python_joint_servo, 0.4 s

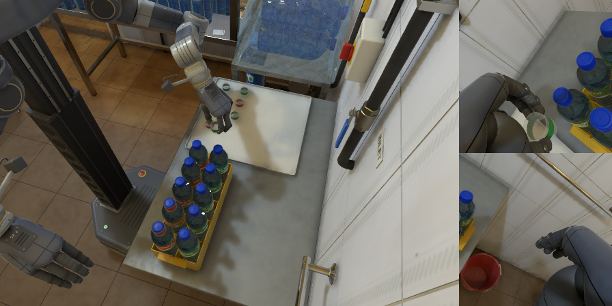R joints 88 63 -50 109 69 -97 2, 400 -430 358, 0 0 -100, 100 0 0, 96, tips 15 -12 123, 21 106 124, 4 106 125, -13 107 122, -28 104 102. L joints 37 61 -75 106 41 -82 38, 503 79 255, -1 1 -100, -94 33 1, 29, tips 15 -25 124, 23 -68 125, 6 -69 125, -10 -42 58, -22 -41 53. Torso joints 729. Base. Camera 790 -457 995, -23 51 -83, 92 40 -1
right.servo_j([1.540, 1.107, -0.866, 1.895, 1.205, -1.689, 0.033])
right.gripper.move(0.096)
right.move_thumb(0.015, -0.012, 0.123)
right.move_index(0.021, 0.106, 0.124)
right.move_middle(0.004, 0.106, 0.125)
right.move_ring(-0.013, 0.107, 0.122)
right.move_little(-0.028, 0.104, 0.102)
left.servo_j([0.640, 1.065, -1.306, 1.844, 0.715, -1.431, 0.668])
left.gripper.move(0.029)
left.move_thumb(0.015, -0.025, 0.124)
left.move_index(0.023, -0.068, 0.125)
left.move_middle(0.006, -0.069, 0.125)
left.move_ring(-0.010, -0.042, 0.058)
left.move_little(-0.022, -0.041, 0.053)
torso.move(0.729)
base.move(0.000, 0.000, 0.000)

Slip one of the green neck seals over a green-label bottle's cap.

right.servo_j([1.541, 1.105, -0.866, 1.895, 1.206, -1.689, 0.032])
left.servo_j([0.328, 1.168, -1.248, 1.630, 0.776, -1.369, 0.637])
left.gripper.move(0.014)
left.move_thumb(0.015, -0.032, 0.123)
left.move_index(0.023, -0.065, 0.125)
left.move_middle(0.006, -0.065, 0.124)
left.move_ring(-0.010, -0.042, 0.059)
left.move_little(-0.021, -0.041, 0.053)
